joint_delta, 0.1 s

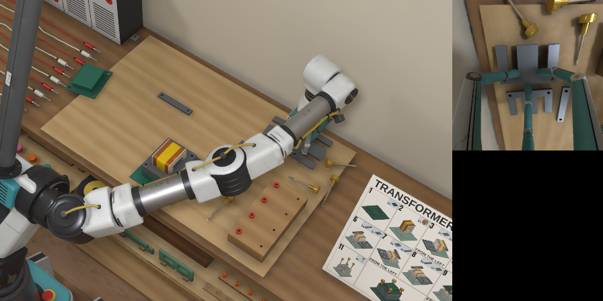R joints 138 43 -115 35 -74 99 19, 781 -476 841, 0 0 -100, -87 49 0, 31, tips 0 -25 197, 24 14 198, -10 8 196. Torso joints 83. Base. Camera -334 -905 2343, 51 31 -80, 59 -80 6

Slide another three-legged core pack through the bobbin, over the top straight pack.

R545471499454496558482534t500550477i438463461m551469463 B500500500
